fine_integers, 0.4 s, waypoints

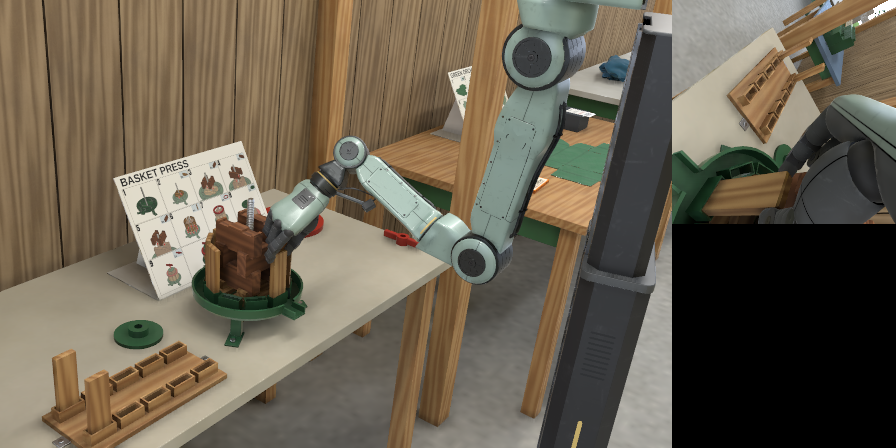R 546 16 187, 40 -11 -91, 29 96 1, 20, tips 20 30 149, 20 84 150, 8 54 76, -13 52 67. Base. Camera -31 1373 930, 29 -86 -41, -93 -35 8
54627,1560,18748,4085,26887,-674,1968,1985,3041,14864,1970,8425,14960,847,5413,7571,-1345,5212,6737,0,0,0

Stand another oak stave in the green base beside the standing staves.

54663,1581,18706,4088,26885,-664,2339,1959,2749,14879,1954,8730,14978,851,5333,7636,-1343,5220,6738,1,0,2
